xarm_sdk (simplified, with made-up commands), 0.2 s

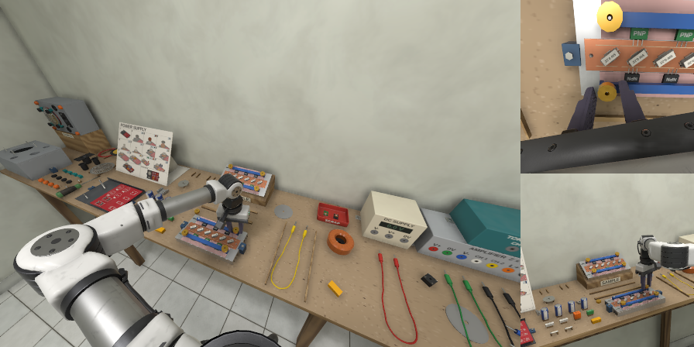R 688 -37 55, 1 0 -100, 37 93 0, 32. Base. Camera 255 -22 637, 78 -21 -59, -25 -97 0
arm.set_servo_cartesian([687.8, -36.6, 55.4, 179.8, 0.3, 158.3])
arm.set_gripper_position(248)
base.move(0.0, 0.0, 0.0)

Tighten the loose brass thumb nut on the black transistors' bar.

arm.set_servo_cartesian([687.8, -36.6, 55.4, 179.8, 0.3, 186.3])
base.move(0.0, 0.1, 0.0)
